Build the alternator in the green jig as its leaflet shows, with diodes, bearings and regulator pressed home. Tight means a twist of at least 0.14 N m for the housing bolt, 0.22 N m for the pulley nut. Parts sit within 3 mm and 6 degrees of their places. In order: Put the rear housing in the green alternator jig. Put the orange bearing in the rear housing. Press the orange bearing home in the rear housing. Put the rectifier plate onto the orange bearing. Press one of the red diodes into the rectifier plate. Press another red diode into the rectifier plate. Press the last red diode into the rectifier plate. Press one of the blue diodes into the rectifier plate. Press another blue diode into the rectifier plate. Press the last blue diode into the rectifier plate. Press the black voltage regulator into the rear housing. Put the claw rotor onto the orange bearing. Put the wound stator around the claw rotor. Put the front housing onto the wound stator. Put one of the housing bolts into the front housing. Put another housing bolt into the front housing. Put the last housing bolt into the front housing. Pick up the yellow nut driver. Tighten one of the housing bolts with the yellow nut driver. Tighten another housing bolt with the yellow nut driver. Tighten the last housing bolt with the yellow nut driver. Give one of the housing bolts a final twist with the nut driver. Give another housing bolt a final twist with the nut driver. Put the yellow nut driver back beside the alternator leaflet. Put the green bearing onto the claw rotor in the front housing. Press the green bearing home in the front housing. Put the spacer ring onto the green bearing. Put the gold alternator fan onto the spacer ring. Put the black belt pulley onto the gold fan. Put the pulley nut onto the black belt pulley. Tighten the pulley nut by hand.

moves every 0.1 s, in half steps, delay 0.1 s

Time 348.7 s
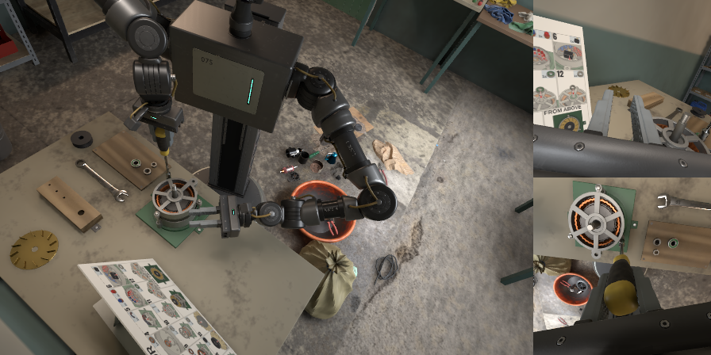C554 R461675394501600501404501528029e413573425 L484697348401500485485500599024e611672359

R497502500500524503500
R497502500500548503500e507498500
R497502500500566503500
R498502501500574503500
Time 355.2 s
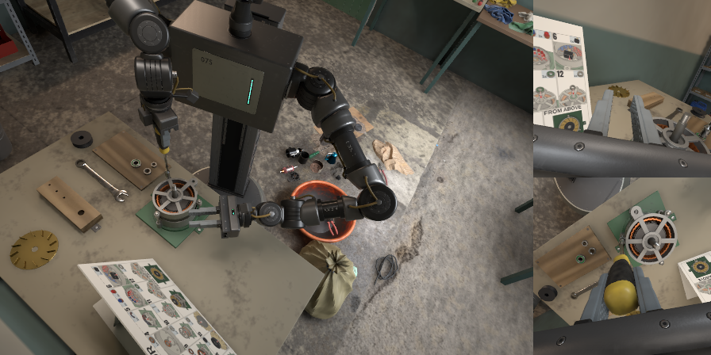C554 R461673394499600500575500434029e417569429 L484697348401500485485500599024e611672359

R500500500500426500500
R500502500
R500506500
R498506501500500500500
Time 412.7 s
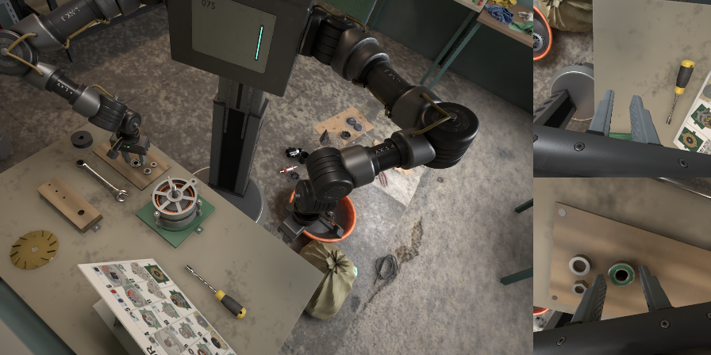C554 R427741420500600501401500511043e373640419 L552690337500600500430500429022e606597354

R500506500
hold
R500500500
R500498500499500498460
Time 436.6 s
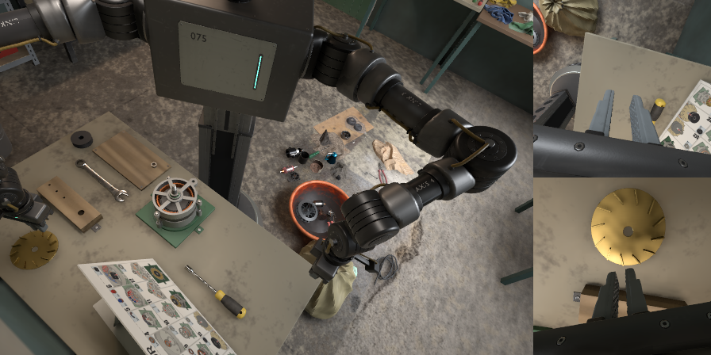C554 R381728348500600500402500519011e354618385 L569690315500600500443500418022e618597341

R504500499
hold
hold
hold
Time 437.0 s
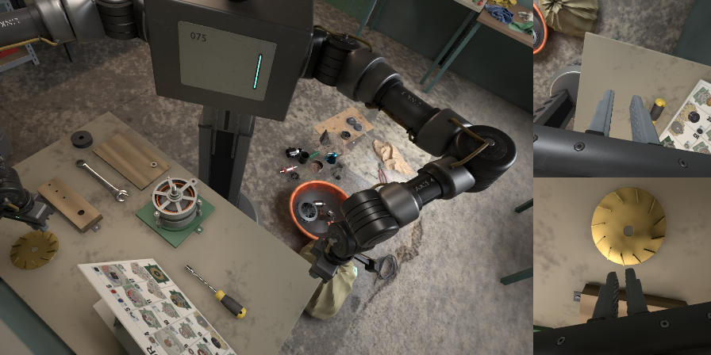C554 R382728347500600500402500519011e355618384 L569690315500600500443500418022e618597341

hold
R500506500
R500514500
R500528500
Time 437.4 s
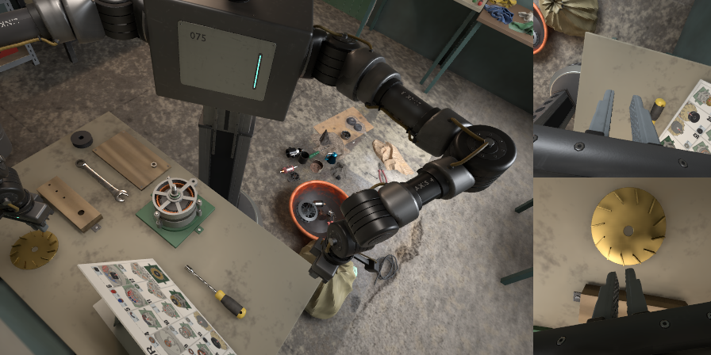C554 R382729347500600500402500519011e355619384 L569690315500600500443500418022e618597341

R501538502
R500542503
R498540501500502500500
R498532501
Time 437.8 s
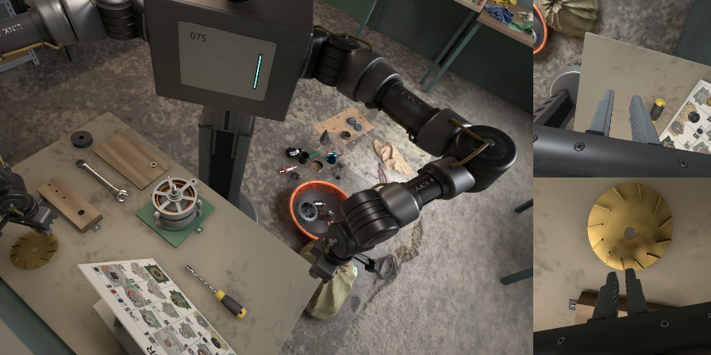C554 R382738348500600500402500520011e357624383 L569690315500600500443500418022e618597341

R500526500
R500522500
R500522500
R500518500
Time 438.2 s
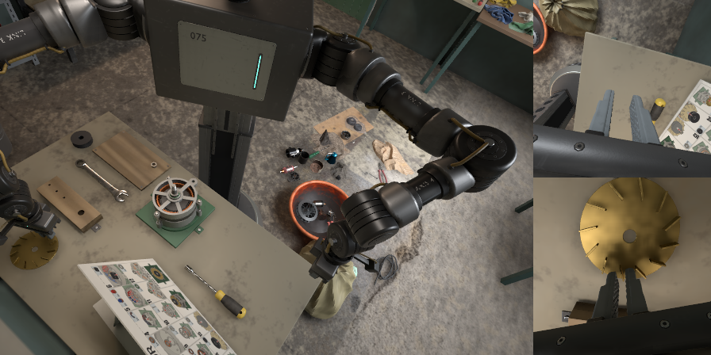C554 R382742348500600500402500520011e358627381 L569690315500600500443500418022e618597341

R500514500
R500506500
hold
hold
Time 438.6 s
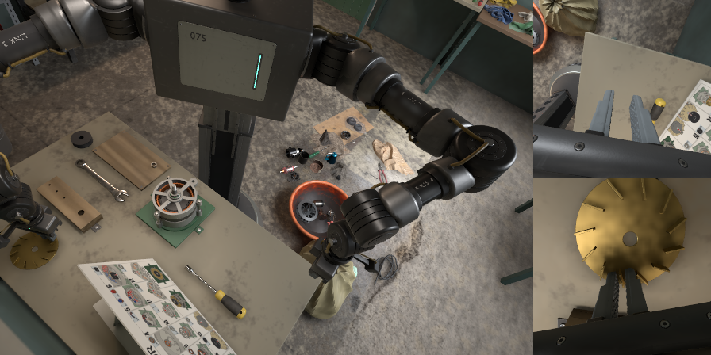C554 R382745348500600500402500520011e359628381 L569690315500600500443500418022e618597341

R500498500500500500489
hold
R500500500
hold
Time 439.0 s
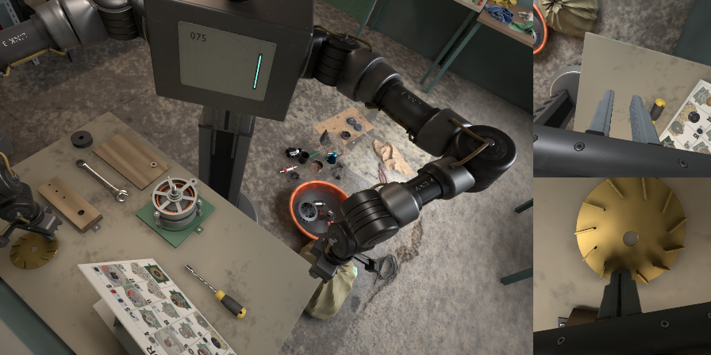C554 R382745348500600500402500520002e359628381 L569690315500600500443500418022e618597341

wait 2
R500490500
R501480502
R507466500
R516458501
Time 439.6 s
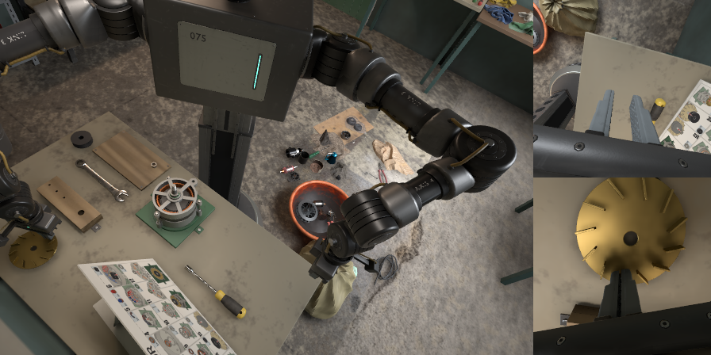C554 R382741348500600500402500520002e358626382 L569690315500600500443500418022e618597341

R530452500
R544448500e502472489
R560440498e507466480
R572432500e511464475
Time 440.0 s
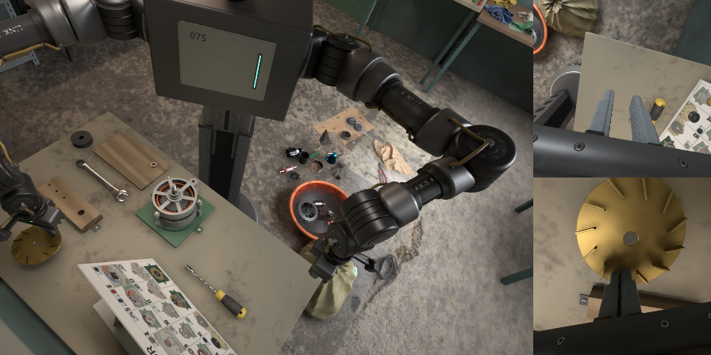C554 R391730348500600500402500520002e358620380 L569690315500600500443500418022e618597341

R577428500e516468471
R577428500e520464466
R567434500e524468465
R556446501e524470468
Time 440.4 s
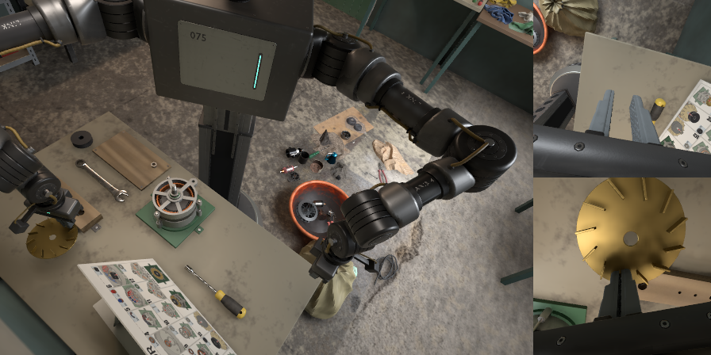C554 R407715348500600500402500520002e362614374 L569690315500600500443500418022e618597341

R540462500
R524478499
R511488502
hold
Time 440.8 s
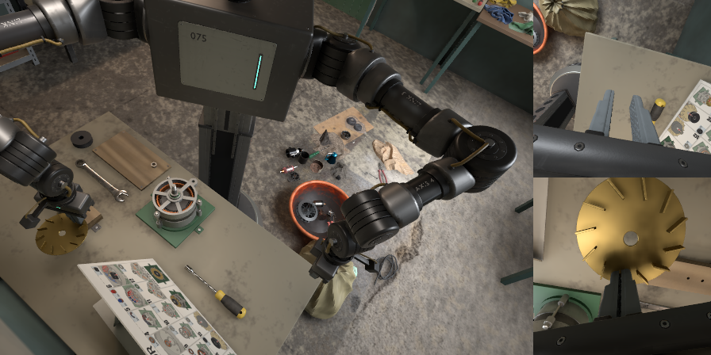C554 R412710348500600501402500520002e364610370 L569690315500600500443500418022e618597341

R500498500
hold
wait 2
B499500499
B495500489
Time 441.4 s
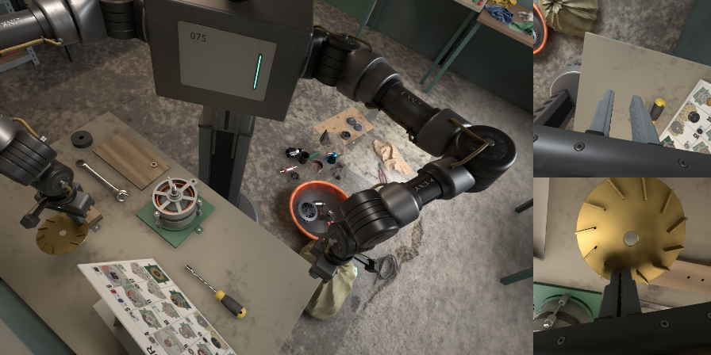C554 R412710348500600501402500520002e364610370 L569690315500600500443500418022e618597341

B486500471
R496498505 B478501455
R495496511497500500500 L494494509 B475501449
B478501454
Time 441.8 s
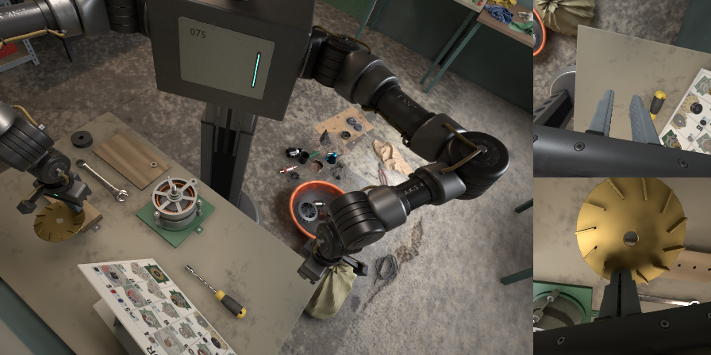C554 R404711363500600501404500529002e358610395 L557691315499600500435500424022e607597336

B484501468
R504500492 B492500487
R507500485 L509508488 B488500501
B475500506
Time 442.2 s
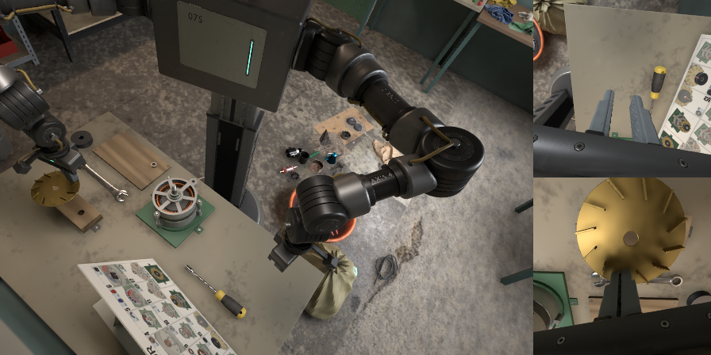C554 R398710379500600500407501537002e356610410 L547690319500600500429500429022e601597336

R504496505 B463500507
B459500506
B465500505
B479500503
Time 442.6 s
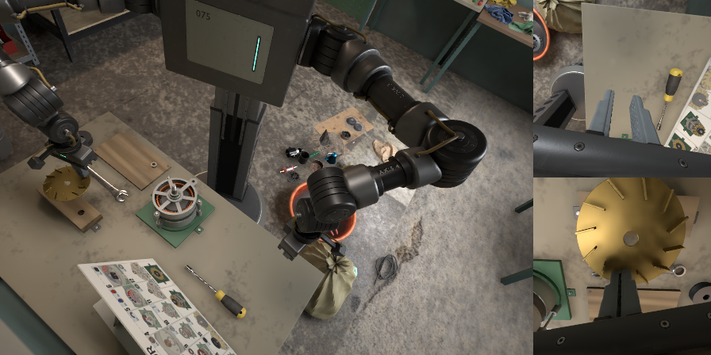C554 R404711391500600500406500535002e362610422 L554691334500600500431500428022e609597354

hold
hold
hold
hold
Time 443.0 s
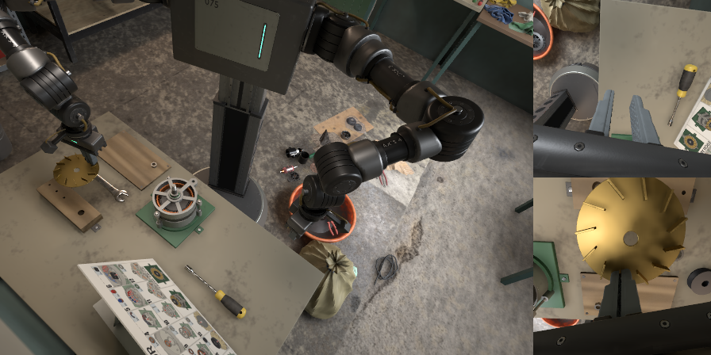C554 R406711392500600500406500535002e362611423 L556691336500600500431500428022e609597355

hold
hold
hold
hold
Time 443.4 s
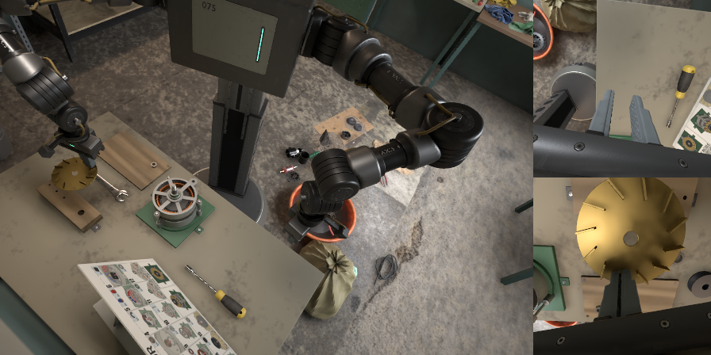C554 R406710395500600500406500535002e362610423 L556690339500600499431499428022e609597355

hold
hold
R511494502
R528486507498498501500
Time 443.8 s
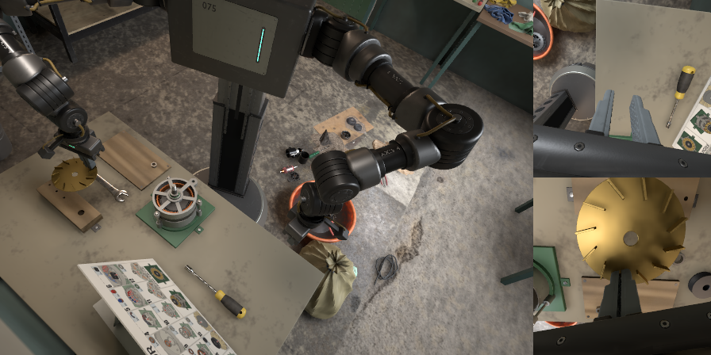C554 R405711393500600501406500535002e363610423 L555691336500600500431500428022e609597355

R551480502498494501500
R572478494500492500500
R592474490500492500500
R605470490500492500500
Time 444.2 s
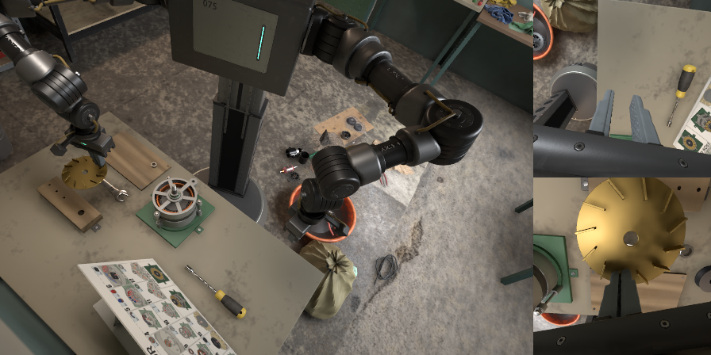C554 R417707393500600500405500531002e370609413 L556690338500600500431500428022e609597355

R610466494500490500500e585478416
R609466497501488502500e593472417
R604466496500490500500
R598470495500492500500
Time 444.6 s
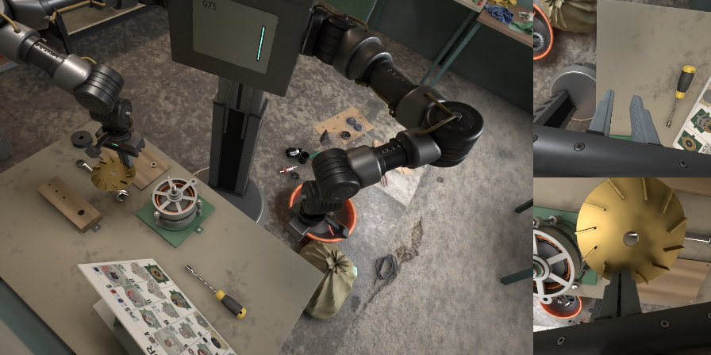C554 R440700392500600500403500524002e388605396 L556690337500600500431500428022e609597355

R575480494500494500500
R552490497500494500500e555480470
R527500500e537480483
R510508500e523488491
